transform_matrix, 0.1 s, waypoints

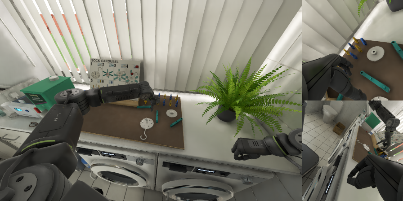R 444 -219 125, 0 0 -100, 0 100 0, 0, tips 12 35 104, 15 44 105, 6 37 57, -8 35 50, -18 33 46. L 603 219 125, 0 0 -100, -100 9 0, 58, tips 12 2 105, 15 -80 106, 4 -58 100, -8 -34 55, -17 -33 50. Base. Head 24 38. Camera 133 35 572, 72 32 -62, 41 -91 0
right matrix: -1.000 -0.003 -0.002 0.444 -0.003 1.000 -0.002 -0.219 0.002 -0.002 -1.000 0.125; gripper: 0.000; thumb: 0.012 0.035 0.104; index: 0.015 0.044 0.105; middle: 0.006 0.037 0.057; ring: -0.008 0.035 0.050; little: -0.018 0.033 0.046
left matrix: -0.086 -0.996 -0.002 0.603 -0.996 0.086 -0.004 0.219 0.004 0.002 -1.000 0.125; gripper: 0.058; thumb: 0.012 0.002 0.105; index: 0.015 -0.080 0.106; middle: 0.004 -0.058 0.100; ring: -0.008 -0.034 0.055; little: -0.017 -0.033 0.050
base: 0.000 0.000 0.000
head: 0.420 0.666

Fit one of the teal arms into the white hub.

right matrix: -1.000 0.000 0.002 0.444 0.000 1.000 0.001 -0.219 -0.002 0.001 -1.000 0.125; thumb: 0.013 0.038 0.103; index: 0.014 0.041 0.104; middle: 0.006 0.037 0.058; ring: -0.008 0.034 0.051; little: -0.017 0.033 0.046
left matrix: -0.086 -0.996 -0.002 0.604 -0.996 0.086 -0.005 0.219 0.005 0.002 -1.000 0.125; gripper: 0.081; thumb: 0.013 0.010 0.103; index: 0.020 -0.089 0.105; middle: 0.006 -0.089 0.106
base: 0.001 -0.001 0.000
